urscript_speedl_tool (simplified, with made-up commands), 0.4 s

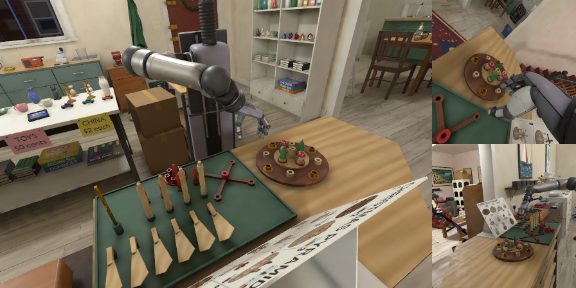R 80 315 532, 0 100 1, 97 0 25, 47, tips 13 9 105, 18 69 105, 3 69 105, -11 69 102. Base. Camera 485, -4 54 84, 100 7 0

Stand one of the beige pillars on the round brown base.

speedl(in_tool([-0.083, -0.231, 0.015, -0.01, -0.02, 0.74]), a=5)
rq_move(106)
set_thumb([0.000, 0.000, 0.000])
set_index([0.000, 0.000, 0.000])
set_middle([0.000, 0.000, 0.000])
set_ring([0.000, 0.000, 0.000])
set_base([0.000, 0.000, 0.000])
